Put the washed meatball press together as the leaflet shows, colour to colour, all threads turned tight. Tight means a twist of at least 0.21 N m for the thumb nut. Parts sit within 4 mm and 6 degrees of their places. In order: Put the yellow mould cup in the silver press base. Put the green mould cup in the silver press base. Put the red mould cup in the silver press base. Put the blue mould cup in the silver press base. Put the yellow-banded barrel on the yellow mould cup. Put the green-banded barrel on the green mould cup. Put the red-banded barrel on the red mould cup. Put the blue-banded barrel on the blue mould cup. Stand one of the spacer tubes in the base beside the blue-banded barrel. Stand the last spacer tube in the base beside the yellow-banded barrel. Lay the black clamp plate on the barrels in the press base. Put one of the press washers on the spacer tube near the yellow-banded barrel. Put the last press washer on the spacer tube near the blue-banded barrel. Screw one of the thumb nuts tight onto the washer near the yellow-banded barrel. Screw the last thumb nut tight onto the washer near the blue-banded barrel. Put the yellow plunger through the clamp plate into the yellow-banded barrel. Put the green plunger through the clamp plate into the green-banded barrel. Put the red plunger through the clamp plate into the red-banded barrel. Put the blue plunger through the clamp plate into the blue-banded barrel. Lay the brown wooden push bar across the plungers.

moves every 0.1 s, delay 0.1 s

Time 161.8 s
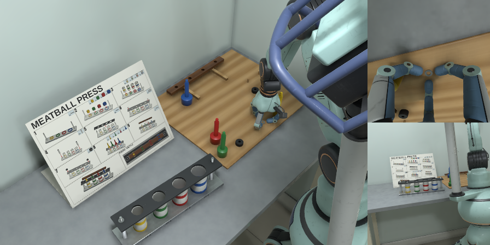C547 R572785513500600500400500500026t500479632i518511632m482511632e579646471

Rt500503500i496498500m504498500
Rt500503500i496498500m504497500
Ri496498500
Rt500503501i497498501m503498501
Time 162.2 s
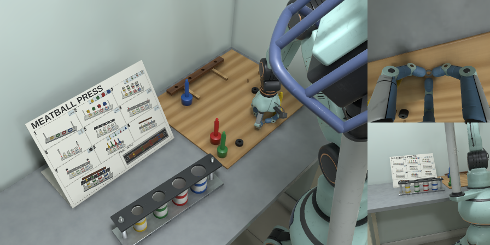C547 R572785513500600500400500500015t500485632i513508632m487508632e579646471

Rt500503501i497498501m503498501
Rt500503501i497498501m503498501
Rt500501499i498498498m502499498
Rt500503497i494496495m506497495
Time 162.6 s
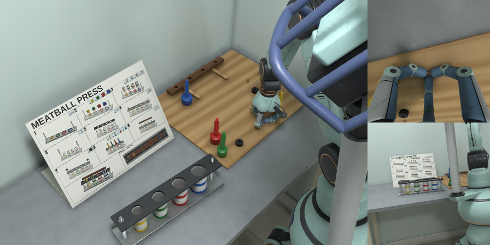C547 R572784513500600500400500500010t500487633i511507633m489506633e579645471

Rt500505495i492495493m509495493
R501502500m508495494
R501499500
R501496500
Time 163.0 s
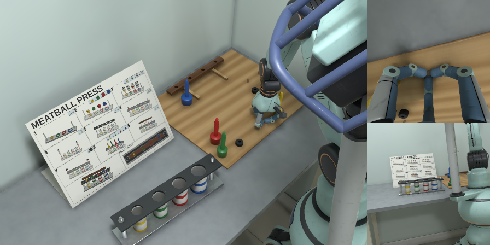C547 R572785513500600500400500500010t500487632i511506632m489506632e579645471

R500493499
R499488499
R499482499
R496475495
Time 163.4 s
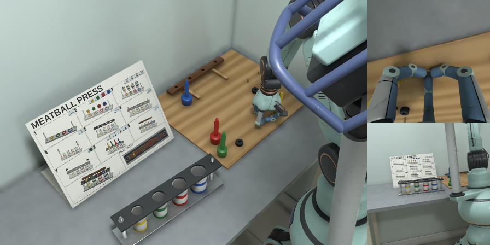C547 R572780513500600500400500500010t500487632i511506632m489506632e580642467

R490468488500499500500
R483467478500498500500
R476472470500497500500
R472476465499496500500
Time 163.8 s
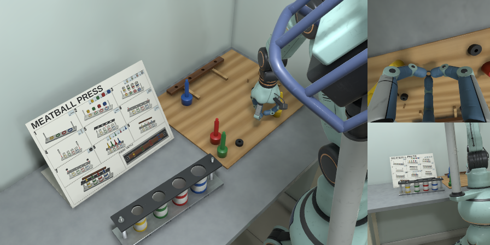C547 R567767506500600501400500498010t500487632i511506632m489506632e581634453

R470478464499495500500
R469480463499495500500
R469482462499494500500
R469484462499494500500
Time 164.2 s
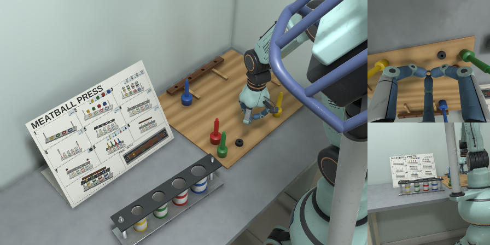C547 R554758490501600501400501491010t500487632i511506632m489506632e582628439

R468486461499495501500
R467488460499495501500
R467491460499494500500
R466493460499494500500
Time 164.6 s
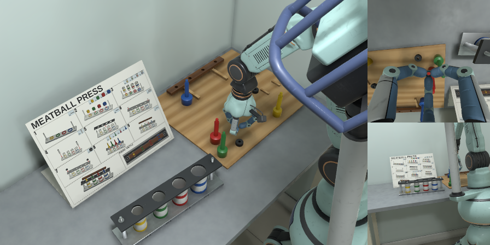C547 R540752473501600501402501482010t500487632i511506632m489506632e583626431

R467494460499495501500
R469497462499496501500
R472500466499497501500
R480505476
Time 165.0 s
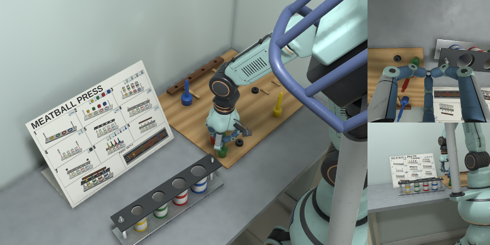C547 R526750456501600501403501475010t500487632i511506632m489506632e581626429

R489511489
R496512496
R499506499499499500500
R500502500499499500500
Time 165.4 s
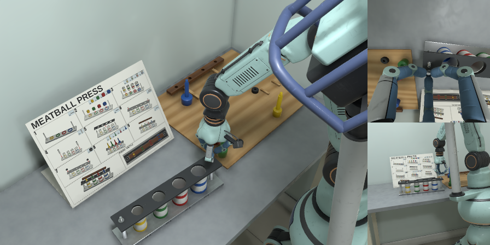C547 R522754451500600501403500475010t500487632i511506632m489506632e578627430

hold
hold
hold
R500504499
